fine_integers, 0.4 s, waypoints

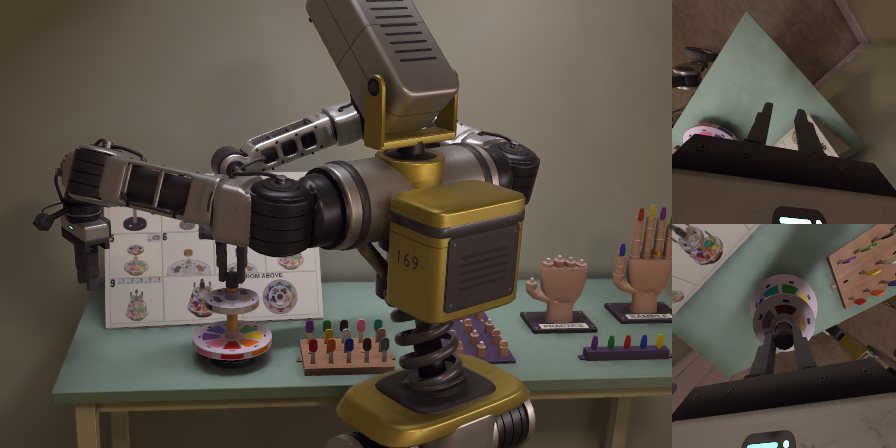R 425 83 168, 0 0 -100, -74 -67 0, 24. L 581 300 152, 0 0 -100, 100 3 0, 32. Base. Camera -931 851 774, 76 -57 -31, -59 -81 3
42493,8289,16839,28687,-12775,-30,2430,58072,29974,15206,21869,22517,-47,3206,0,0,0

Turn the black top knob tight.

42468,8386,16839,28687,-12775,-30,3930,58069,29975,15208,21869,22515,-47,3206,-10,1,0
